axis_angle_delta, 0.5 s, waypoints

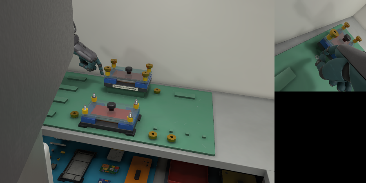R 817 -93 63, -1 8 -100, 2 -100 -8, 0, tips 33 78 94, 29 111 115, 6 29 74, -8 26 68, -19 29 64. Base. Camera -204 -227 536, 88 -7 -47, -5 -100 5

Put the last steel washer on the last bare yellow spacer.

position: 0.3 0.2 -1.0; rotation: 0.08 -0.17 -0.98 1.1; thumb: 0.0 0.0 0.0; middle: 0.0 0.0 0.0; ring: 0.0 0.0 0.0; little: 0.1 0.0 0.0
base: 0.0 0.0 0.0
